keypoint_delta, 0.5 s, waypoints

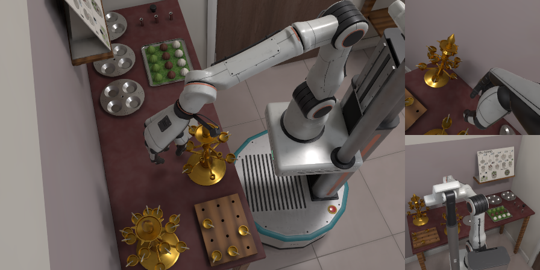R -104 1101 517, 5 100 1, -90 5 -44, 21, tips 22 37 177, 22 97 178, 9 62 105, -14 57 94, -31 55 85. Base. Camera 1358, 0 88 47, 100 0 0

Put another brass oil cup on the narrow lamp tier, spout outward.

R629581345484502509476496539t500500500i500499500m500500500l500500500 B500500500
